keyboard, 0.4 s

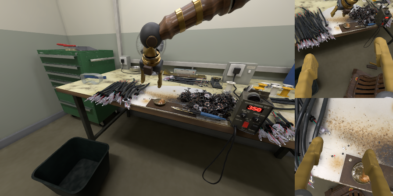R 20 151 472, 4 87 49, 93 16 -34, 72. L -265 -69 167, 65 49 58, 76 -35 -55, 100. Camera 1004, 0 45 89, 100 -1 0

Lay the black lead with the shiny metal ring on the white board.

R> a17 f1 w6 x40
